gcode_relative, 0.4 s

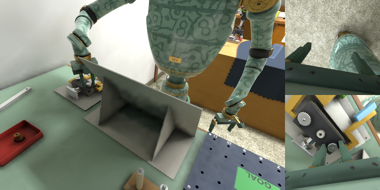R 379 -346 864, 0 0 -100, -81 59 0, 33. L 79 334 587, 0 0 -100, 51 -86 0, 110. Base. Camera 818 139 1277, -72 -32 -61, -44 90 4

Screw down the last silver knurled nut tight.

T1 G91 G1 X0.1 Y-0.3 Z-0.5 A0.2 B0.2 C47.8 S33.4
